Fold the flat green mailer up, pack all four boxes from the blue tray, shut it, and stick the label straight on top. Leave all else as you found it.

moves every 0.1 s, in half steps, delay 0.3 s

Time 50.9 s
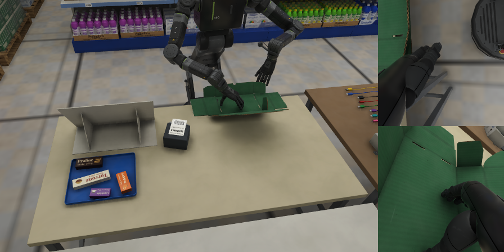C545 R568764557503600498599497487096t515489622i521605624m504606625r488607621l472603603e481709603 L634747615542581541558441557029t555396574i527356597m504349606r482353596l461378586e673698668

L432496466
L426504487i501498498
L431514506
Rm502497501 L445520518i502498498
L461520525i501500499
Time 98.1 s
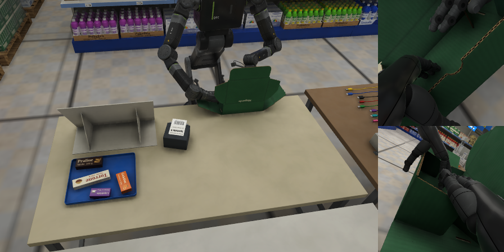C545 R556765562547586518588452499029t555604574i526642600m505654601r482647596l460624584e473715611 L592764579500600496505504600096t516509623i521394624m505393624r488393622l472395602e644725665

Rt501500500
hold
Rt502499500
Rt501499500 Lm499513502
Rt499500500
Lm499513503
hold
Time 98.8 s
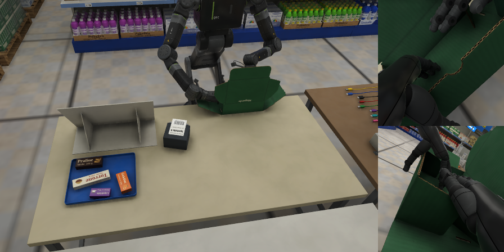C545 R556765562547586518588452499029t557603574i526642599m505654601r482647596l460624584e472715612 L592764579500600496505504600096t516509623i521394624m504394625r488393622l472395602e644725665

Rt500500501
hold
Rt501500500
hold
Rt502499500
L505508506t499492503i500504502m500509501r500504500l500503502
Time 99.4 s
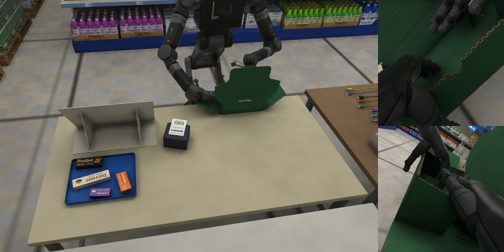C545 R556765563547586518588452499029t556604575i526642599m505654601r482647596l460624584e472715612 L592764579500600495505505600096t516509623i521394624m504394626r488393622l472395602e644725665

Rt501500500l499497502 L505474512t499493502i500509501m500510500r500510500l500507504
Rt499500500 L503434513t500496501i500512501m500512500r500512500l500509505
Rl499497503 L505398512t500501500i500511500m500509499r500511500l500509504e518472469
Rt500500501l500498502 L513394510503504500500t501500500i500507500m500505500r500505500
Rt499501500l500499502 L529414504496518501500t501479501i500507501m500504500r500504500
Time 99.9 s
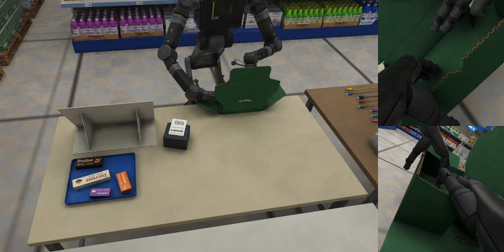C545 R556765562547586518588452499029t558603574i526642599m505654601r482647596l460622585e472715612 L592758581500600499504501600084t515502625i521404626m504404626r488403622l472402606e645724664

Rt498501500l500498502 L544436496491532502500t500498500i500502500m500503500l500504501
Rt501500500 L553446494490538503500t499498499i500502500m500504500r500505500
Rt498500500 L553452494488538505500t499504499
Rt498500500l499499502 L559458495487536506500r500502500
Rt496501500 L564468495485534507500t500497500
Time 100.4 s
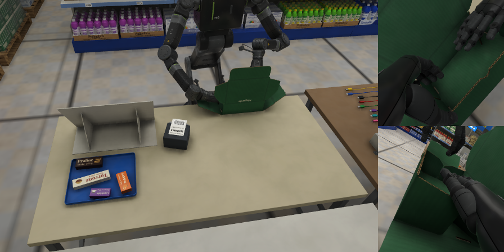C545 R556765562547586519588452499028t555604574i526642599m505654601r482647596l460622585e472715612 L600737581498600494523506597070t515497625i521412626m504411625r488410622l472410609e657714663

R500518506t499500500 L573478496483534511500
Rt497501500l500496504 L577488498482534516500t500495500i500502500m500502500
Rt501500500l500496505 L582492498482532516500t501479499i500511500m500507499
Rt503498500 L580494498482532516500t500500499i500500499m500500499
Rt504498500l500497504 L580492498482532516500m500498500
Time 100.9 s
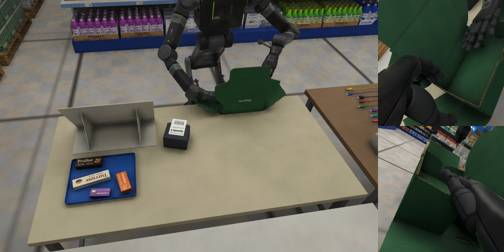C545 R556765562547586519588452499027t551605574i526642599m505654601r482647596l460623585e472715611 L617730580487597482551523583066t515494625i521413626m504413626r488413622l472411609e672703676

Rt505498500l500497503 L580496498482532516500t500510500
Rt506498500 L578504499480530517500t500504500i500498500
Rt506498500l499499501 L578516502480528520500
L576530506481524524500
Rt502499500 L573544509481520527500
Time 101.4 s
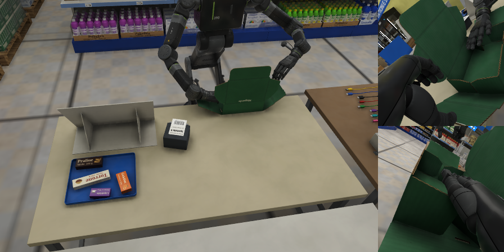C545 R556765562547586519588453499029t555604574i526642599m505654601r482647596l461621587e473714611 L638728580467590472567543560065t515493624i521413625m504414625r488413622l472411609e675701682

L563562506482518526500
Rl499498502 L546578505486514520500
L520598502489508515500
L501596502495502510500
Rl499499501 L493562501
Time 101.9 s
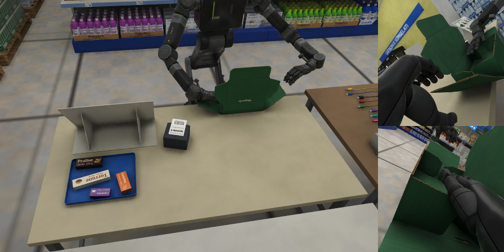C545 R556765562547586519588453499029t555604574i526642599m505654601r482647596l460622586e473714611 L656741582443574465563567539065t515493624i521413625m504414625r488413622l472411609e667709672

hold
hold
hold
hold
Rt503499501
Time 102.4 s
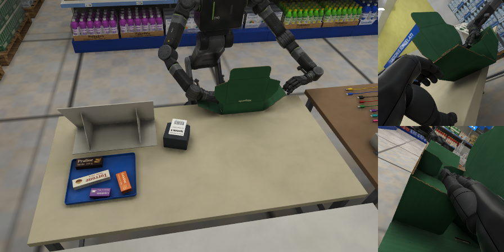C545 R556765562546586519588453499029t555604574i526642599m505654601r482647596l460623585e473714611 L656754583439570463560571537065t515493624i521413625m504414625r488413622l472411609e661711664

L497498500
L496496501
hold
hold
hold
L469494495
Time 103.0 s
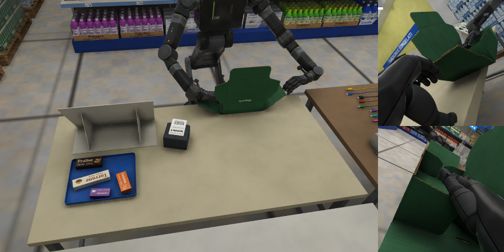C545 R556765562547586519588453499030t557603575i526642599m505654601r482647596l460623585e473714611 L655754583440571463560571537065t515493624i521413625m504414625r488413622l472411609e661711665

Rl500498503 L440486491500502500500
Rt501500500 L430470489500506500500e502514527
L440454485500512500500
Rt501500500 L442452481500514500500
Rt499501500i501501498 L439458478498514501500
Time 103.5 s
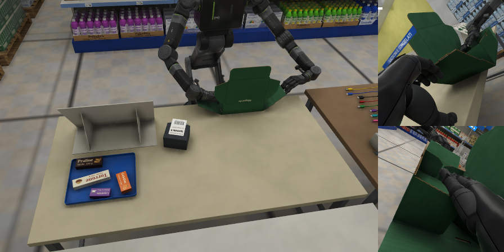C545 R556765562547586519588453499030t557603575i526642599m505654601r482647596l460624584e472715611 L648752581439571464561570537065t515493624i521413625m504414625r488413622l472411609e661714670

Ri501502497 L435472479498516501500
L432484479500516500500m500499500
Rt499501500 L431498480500516500500
Rt501500500 L428506480500518500500
Rt500500499l500497503 L428512480500518500500m500496500
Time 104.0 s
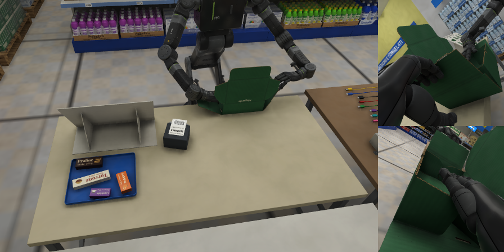C545 R556765562547586518588452500029t557604574i527641600m505654601r482647596l460624584e472715612 L632742577435571472565571528064t515493624i521414625m504415625r488413622l472411609e659714665

Rt502499500l500497503 L432514482502516499500
Rt502499500l500498502 L430514486500512497500m500497500e474502470
Rl499500500 L427514489500510497500i500495500
Rl500501499 L443512491i500493501m500495501
Rl500501499 L464510491i500492501
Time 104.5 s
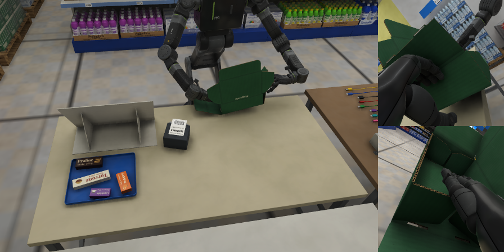C545 R556765562547586518588453499028t556604574i527641600m505654601r482647596l460620588e472714611 L617744572431570481567571519062t515493624i521418625m504415625r488413622l472411609e651714655

Rt499500501 L481510493502502496500i500491500m500493501
Rl501501499 Li499490500m499493501
L488504495i499489500m499492501
Rl501501499 Li499489500
Rl500501498 Li499488499m499492501
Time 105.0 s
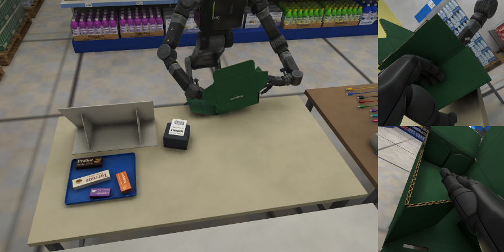C545 R555764562547587516588452499029t556604574i527641600m505654601r482647596l460621587e471714612 L609745572430570484568572516062t515493624i522418625m505416625r488413622l472411609e649715653

Li499488499
Rl499501498 Li499488499
Rt499501499l499500500 Li499488499
L489504493i499488499
Li499487499
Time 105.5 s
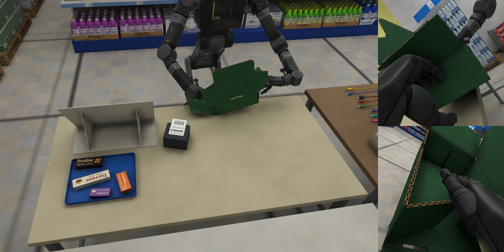C545 R555764562547587516588452499029t556604575i527642600m505654601r482647596l461622585e471714612 L609745572430570484568571515064t515493624i521415626m504413625r488413622l472411609e649715653

L490504495
L500512497503498492500
L511522501504498486500
Rt500499501l501501500 L515530503504500483500i500488498m499497500
L516532500504500480500i500491498m499500500
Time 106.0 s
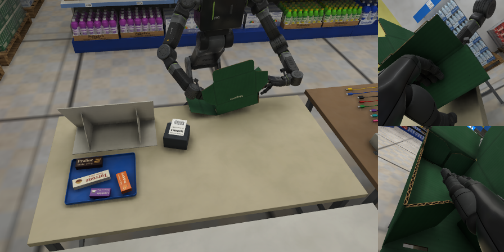C545 R555764562547587516588452499028t555605574i527642600m505654601r482647596l460622585e471715612 L609745572431570484569571516066t515493624i521414626m504411625r488413622l472411609e649714653

Rt501499501l501501500 L517532499505500478500i500494499
L518528500504498480500i500498500m500502500
L525520502504496486500i500502500
Rt502499500l499501499 L535510507502494493500i500503500m501502499
Rl499501498 L556502513500490503500i500506500
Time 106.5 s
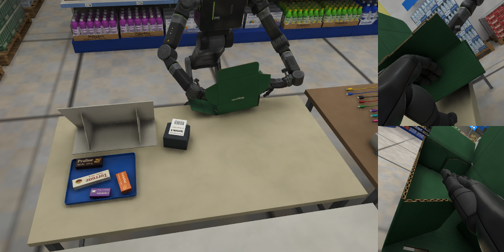C545 R556765562546587517588453500028t554604575i527642600m505654601r482647596l461623585e472714611 L615753573442581487579559518071t515493624i521404624m503410626r488413622l472411609e651713653

Rt503499500 L571498521498484510500i500506501
Rt503499500 L582496528495478515500i500505501e533504548
Rl500499500 L585496532493474516500m500501500e532506556
Rl500499501 L587496531493472516500e527506553
Rt502499499 L578498530493476516500
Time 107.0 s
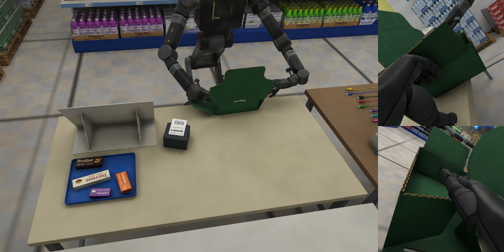C545 R557765563545587519589454500029t555604575i527642599m505654601r482647596l460623585e472714611 L628755576443580481576560525067t515493624i521411625m504412625r488413622l472411609e657713661

L548500519495486510500
hold
Rt502500500
Rt504499500
Rt502500500
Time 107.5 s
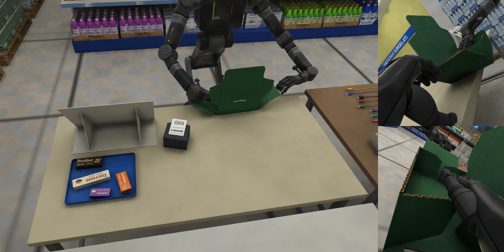C545 R557765563545587519589454500028t554604574i527642599m505654601r482647596l460622585e473714611 L647754583438571465562571534065t515493624i521413626m504413625r488413622l472411609e661714670

Rt502499500
hold
Rt503498501
Rt502499501
R494520502 L492502506500494500500
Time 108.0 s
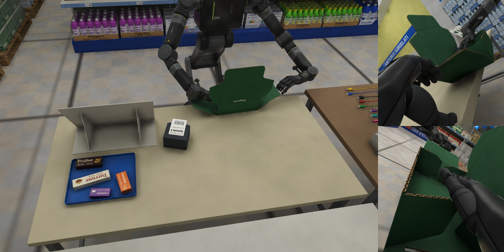C545 R556765563545587519589454500029t557604574i527642599m505654601r482647596l460622585e472714611 L646754583439571465562571534065t515493624i521413626m504413625r488413622l472411609e661714669

R493522501t501500500 L483508520500484500500
R493524498 L475510524500482500500
R493526498 L474502512
R495526497 L473498496
Rt499500500 L479500491
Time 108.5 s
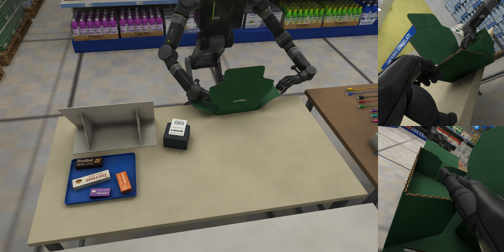C545 R557766562545587518589454500030t558603574i527642599m505654601r482647596l460622585e473714611 L644755585441571461560570539065t515493624i521413626m504413625r488413622l472411609e661717679

L478492490501502502500
L470472486501506502500
Rt498501500 L462460483500510500500
Rt497501500 L458458481500512500500
Rt499500500 L455462481502510499500e506490482
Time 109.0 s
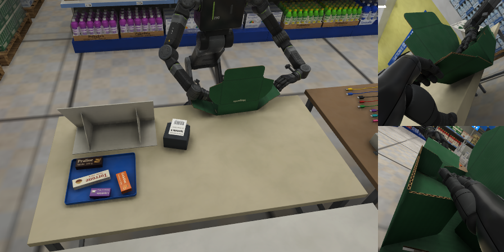C545 R557766562545588516589454501030t558603574i527642599m505654601r482647596l460622585e473715611 L638754585441571460558571540065t515493624i521413626m504414625r488413622l472411609e660719680

Rt502499500 L451464479500510500500e502490480
Rt503499500 L460474484500508500500m500499500e499496483
L478488490
hold
hold
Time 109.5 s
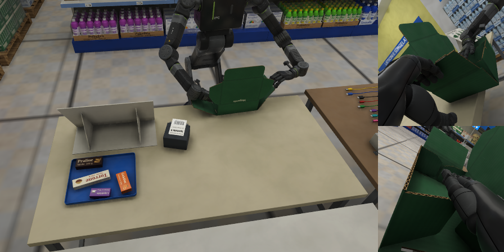C545 R557766562545588517589454501028t554604574i527642599m505654601r482647596l460622585e474714611 L627744581438571466562571534065t515493624i521413626m504414625r488413622l472411609e661717676

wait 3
L499500496
hold
hold
Rt502499500 L496500495
hold
L493500495500502500500
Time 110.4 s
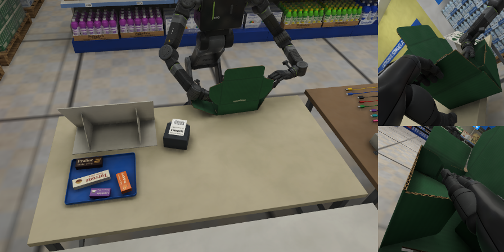C545 R557766562545588517589454501028t555604574i527642599m505654601r482647596l460622585e474714611 L626743580438571467562571533065t515493624i521413626m504413625r488413622l472411609e660717675

Rt501500500 L474494488500506500500
L451488479500512500500
Rt501500500 L434486475502516499500
Rt501500500 L430492473502516499500m500497501
Rt501499500 L427502473502516499500
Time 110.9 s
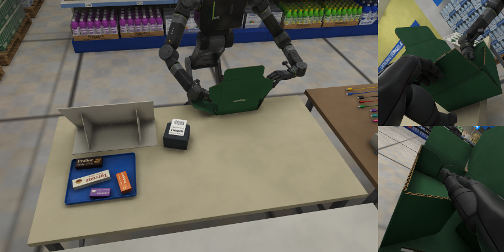C545 R557766561545588516589454501029t556604574i527642599m505654601r482647596l460622585e473714611 L621742579436570469563571530064t515493624i521413626m504416625r488413622l472411609e659717672

Rt502499500 L427510476502514499500m500494501
Rt501500500 L438514480499512498500m501493500
L446520486500508497500m501491500e478502474
Rt498501500 L447524487502506496500i500495500
Rt499500500 L450524485503506495500i500493500m499492500
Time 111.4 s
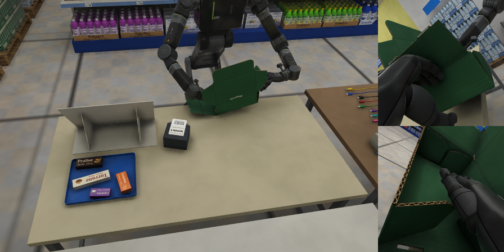C545 R555764560547587514588452500030t558603574i527642599m505654601r482647596l461622585e472714611 L607741574432570477566572522061t515493624i521418625m504417626r488413622l472411609e652718662

R507540515l498500500 L456522485i500492500
Li500491500m498491500
Rt499500500 Lm498493501
Rt499501500 Li500494500
hold
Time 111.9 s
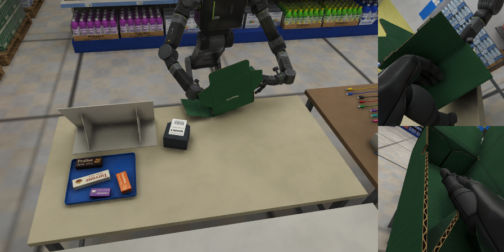C545 R556766561546587516589453500029t556603574i527642599m505654601r482647596l460622585e473715611 L600745572431570479567572520065t515493624i521414625m504413625r488413622l472411609e648719658

Li500502500
Li500504500m500501500
Rt501500500 Li500504500m501502500
Lm501503500
hold
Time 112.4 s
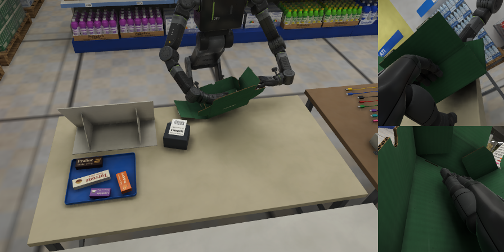C545 R556769562546586520588453498029t556604574i527642599m505654601r482647596l460622586e475715611 L599746571432571480568570520069t515493624i521411625m503408626r488413622l472411609e648719658

Lm500502499
Rt498500501
Lm500501499
Rt499500500 Lm500501500
Rt499501500
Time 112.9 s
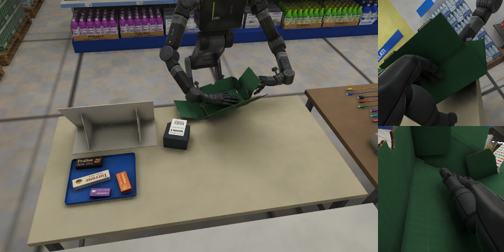C545 R556769562546586521588453498029t557603574i527642599m505654601r482647596l460622586e475715611 L599746571433571480568570521066t515493624i521413625m504413625r488413622l472411609e648718658

hold
hold
hold
L512510508500496494500
L527522513504494489500m500499501
L537532519505492485500
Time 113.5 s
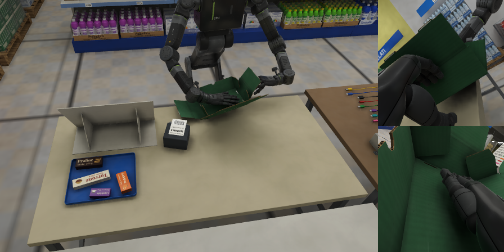C545 R556769562546586521588453498029t555604574i527642599m505654601r482647596l460622586e475715611 L599746571432571480568570521065t515493624i521413625m504414625r488413622l472411609e648718658

L540532519504490483500
L547530528504488483500
L555524537504486486500
L565520542503484492500e541494560
L575512544502482496500m500500499
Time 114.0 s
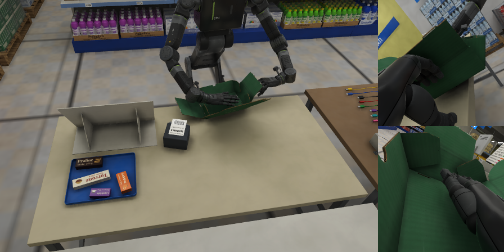C545 R556769562546586521588453498029t555604574i527642599m505654601r482647596l460622586e475715611 L609753576444580478574560529065t515493624i521413625m504413626r488413622l472411609e654718666

L581504546500480500500
L574496547500478500500
L558492540500480500500
L539490530500486500500
L520494517500492500500
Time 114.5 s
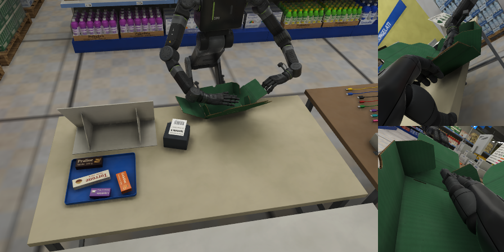C545 R556769562546586521588453498029t555604574i527642599m505654601r482647596l460622586e475716611 L628756587451582470570557543065t515493624i521413625m504413625r488413622l472411609e663716684

L505496506
hold
hold
hold
hold
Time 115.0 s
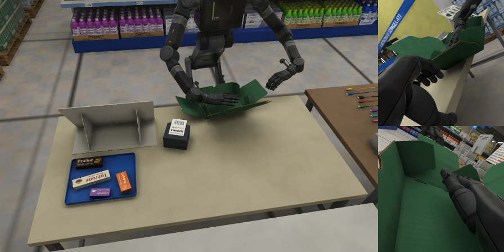C545 R556769562546586521588453498029t555604574i527642599m505654601r482647596l460622586e475716611 L633755591453582467567557547065t515493624i521413625m504413625r488413622l472411609e665715690

L498498504
hold
hold
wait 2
R494480500498504513500 L516468515t500505500i500496500m500495500r500495500l500496499
R490460501495506528500 L535438525500498500500t500510500i500490500m500490500r500490500l500491497e534460531
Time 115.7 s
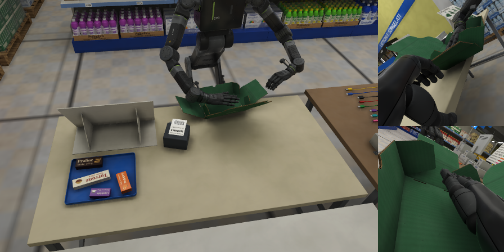C545 R556769562546586521588453498029t555604574i527642599m505654601r482647596l460622586e475716611 L633755592453582467567557547065t515493624i521413625m504413625r488413622l472411609e665715691

R487450500493508535500 L546420511503490497500t500515500i500488501m500485501r500488500l500488495
R490456503493508535500 L544420484506482492500t500515499i500486499m500486500r500488500l500489495
R491464502495508534500e472452474 L541418468509478489500m500491500r500492500
R494468500497506534500e487450469 L538418468509476489500r500494500
R497470500497504534500 L518434482509472489500
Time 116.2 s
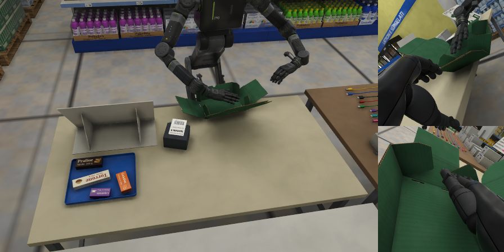C545 R553761562526595515597474495029t555604574i527642599m505654601r482647596l460622586e466707608 L642741593458584466565554553096t515509624i521398626m504398626r488399622l472399604e673706695

R500470500497504534500 L497454497511470491500
R501472502499504535500 L478474511509468492500
R504474502499504535500 L470482515508468494500
R507476502497504534500 L462490520507470496500
R508476501499504533500 L459492519507470496500
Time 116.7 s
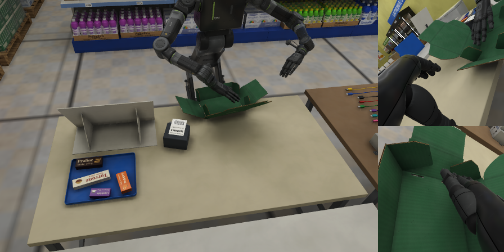C545 R552754561496599511599505491029t555604574i527642599m505654601r482647596l460622586e467696600 L646727589474590466553543573096t515512623i521395624m504394626r488393622l472396602e681692698

R508476501499504533500 L453492522509470495500
R510478499497504534500 L454492521509470495500e493522504
R514478501497504534500 L470494515505476496500e488532505
R517480501497504534500 Le493520504
R521508497500504524500
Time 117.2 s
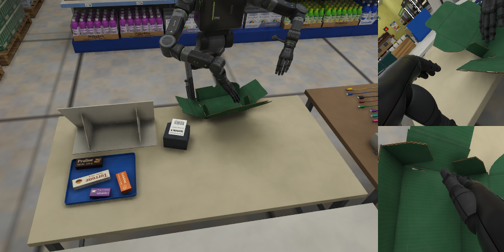C545 R553749561466594510593535487029t555604574i527642599m505654601r482647596l460622586e478689593 L636726594487594468534534588096t515512623i521395624m504394626r488393622l472396602e683686701

R526542494499502511500
R520552493
R513538494
R518518493 L496496501
R526506491
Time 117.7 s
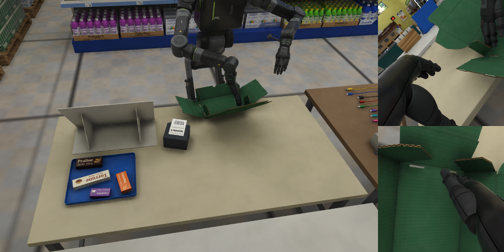C545 R559753560450586510585551484029t555604574i527642599m505654601r482647596l460622586e492689590 L635725595490594468529534590096t515512623i521395624m504394626r488393622l472396602e682689702

R539500490499502498500
R546498492500504500500r500498502
R550498497500504500500
R550498497500506500500r499500500
R551498496500506500500r499500499e558490503
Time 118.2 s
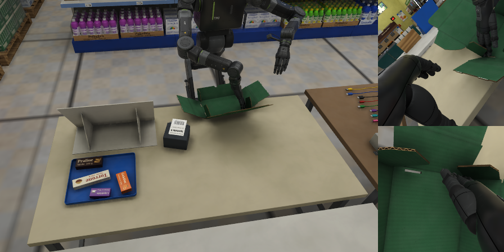C545 R567756558451586510585550483029t555604574i527642599m505653602r483646597l460622586e502690590 L635725595490594468529534590096t515512623i521395624m504394626r488393622l472396602e682689702

R550498494500506500500r500501499e561488506
R551500496r500499500e564490511
R550498497497504500500
R550498497498506501500i500502497
R550498494500506500500
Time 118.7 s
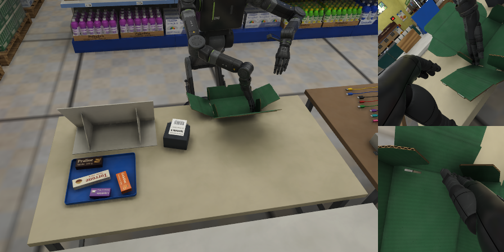C545 R581756557452587513584550479029t555604574i527642599m504653602r483646597l460622586e517688592 L635725595490594468529534590096t515512623i521395624m504394626r488393622l472396602e682689702

R551498496500506500500r500499501
R550500497500506500500 L496498501
R533500498r500501500 L466508495501494502500
R510498502r500499501 L431522488503484500500
R485488507m500500501r500501500 L411528482503480500500
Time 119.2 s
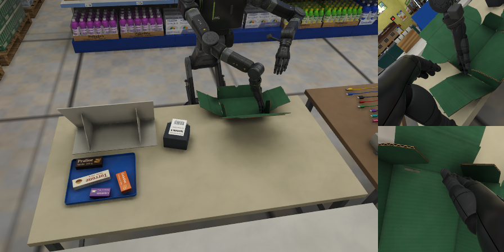C545 R595756556452587516583550474028t555604574i527642599m504653602r483644598l460622586e538685599 L635725595490594468529534590096t515512623i521395624m504394626r488393622l472396602e682689702

R466476513 L409526480503478497500
R441466511499500498500e392502450 L408526481503478497500
R423462508498498494500m500501499r500501499e378494452 L406526483502478499500
R410464503499498493500m500502498r500501498 L408528484502478499500
R408468500499498493500 L409528483503480497500
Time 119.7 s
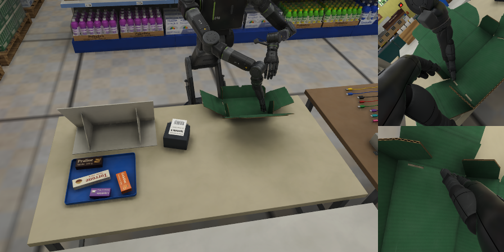C545 R591752557453587515583549473028t555604574i527642599m504654602r483645597l460622586e527685594 L615733590495595469513531594096t515513623i521395624m504394626r488393622l472396602e666715689

R407482496499498493500 L434520488503486497500
R405494494499496493500r500501498 L469506495
R434502496 L496500501500498500500
R472500501
R497498503500500500500
